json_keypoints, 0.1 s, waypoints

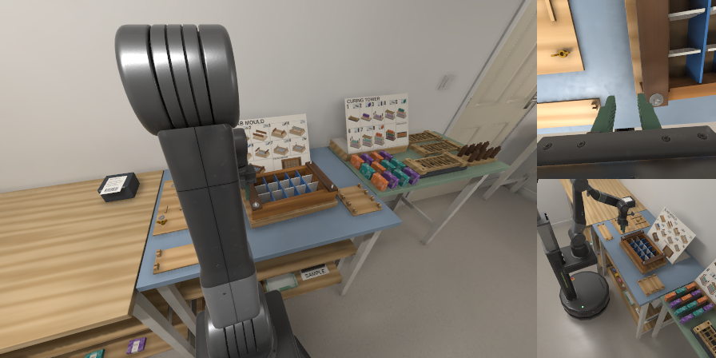R 442 -63 992, 0 0 -100, 0 -100 0, 30. Base. Camera -86 -23 1490, 76 -20 -62, -26 -97 0
{"arm": {"points": [442.3, -63.0, 1111.9, 442.1, -38.1, 991.8, 442.2, -88.6, 992.0]}, "base": [0.0, 0.0, 0.000]}

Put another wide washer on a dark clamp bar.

{"arm": {"points": [451.1, -34.0, 1113.1, 451.4, -9.1, 993.0, 451.4, -59.5, 993.2]}, "base": [0.2, -0.1, 0.000]}
